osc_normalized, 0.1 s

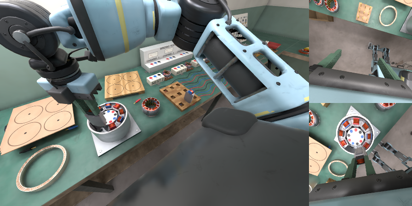R 469 -2 210, -1 0 -100, -68 -73 0, 24. L 279 433 433, 0 0 -100, 0 -100 0, 110. Base. Head -36 48. Camera 193 -46 463, 54 -39 -74, -59 -81 0

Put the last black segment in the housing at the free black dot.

[-0.002, 0.010, -0.031, -0.005, -0.013, 0.011, 1.00, 0.000, 0.000, 0.000, 0.000, 0.000, 0.000, -1.00, 0.000, 0.000, 0.000, 0.000, 0.000]
